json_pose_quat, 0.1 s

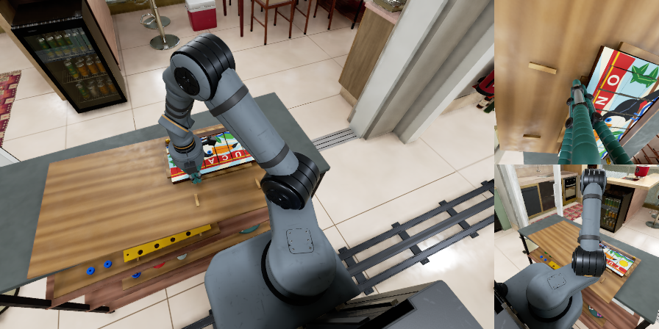R 481 140 35, 0 0 -100, 57 82 0, 3. Base. Camera 5 140 767, 52 -22 -82, -39 -92 0
{"arm": {"position": [0.481, 0.140, 0.035], "rotation": [0.001, -0.299, -0.954, -0.002], "gripper": 0.003}, "base": [0.000, 0.000, 0.000]}

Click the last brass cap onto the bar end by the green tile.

{"arm": {"position": [0.495, 0.138, 0.035], "rotation": [0.000, -0.299, -0.954, -0.003], "gripper": 0.006}}
